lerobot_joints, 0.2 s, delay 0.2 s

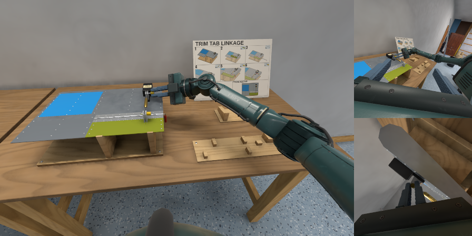R joints 67 20 -62 64 -62 41 68, 639 37 143, 31 91 -28, -64 -2 -77, 10. L joints 2 38 59 134 -58 85 -18, 297 298 316, 57 -82 -7, -82 -58 1, 110. Torso joints 350. Base. Head -5 40. Camera 114 -7 447, 76 -7 -64, -9 -100 0
{"right_j1.pos": 66.8, "right_j2.pos": 20.2, "right_j3.pos": -62.5, "right_j4.pos": 64.3, "right_j5.pos": -62.1, "right_j6.pos": 40.8, "right_j7.pos": 67.9, "right_grip.pos": 10, "left_j1.pos": 1.5, "left_j2.pos": 38.4, "left_j3.pos": 58.8, "left_j4.pos": 134.2, "left_j5.pos": -58.4, "left_j6.pos": 84.6, "left_j7.pos": -17.5, "left_grip.pos": 100, "t1.pos": 349.6, "forward.pos": 0.0, "left.pos": 0.0, "turn_left.pos": 0.0, "pan.pos": -4.9, "tilt.pos": 39.9}

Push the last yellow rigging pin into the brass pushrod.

{"right_j1.pos": 67.1, "right_j2.pos": 19.0, "right_j3.pos": -63.0, "right_j4.pos": 63.7, "right_j5.pos": -62.6, "right_j6.pos": 40.0, "right_j7.pos": 68.4, "right_grip.pos": 0, "left_j1.pos": 1.5, "left_j2.pos": 38.4, "left_j3.pos": 58.8, "left_j4.pos": 134.1, "left_j5.pos": -58.4, "left_j6.pos": 84.6, "left_j7.pos": -17.6, "left_grip.pos": 100, "t1.pos": 349.6, "forward.pos": 0.0, "left.pos": -0.2, "turn_left.pos": 0.0, "pan.pos": -4.9, "tilt.pos": 39.9}
